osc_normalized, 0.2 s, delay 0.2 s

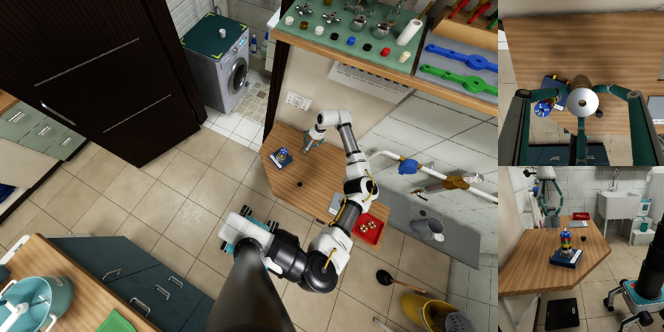R 654 -57 991, 0 1 -100, -54 -84 -1, 51, tips 0 -31 198, 28 18 199, -27 16 199. Base. Camera 30 20 1963, 31 18 -93, 48 -88 0

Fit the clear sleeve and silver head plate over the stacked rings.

[-0.113, 0.194, 0.171, 0.000, 0.000, 0.000, 0.59, 0.000, 0.000, 0.000, 0.000, 0.000, 0.000, 0.000, 0.000, 0.000, 0.000, 0.000, 0.000]
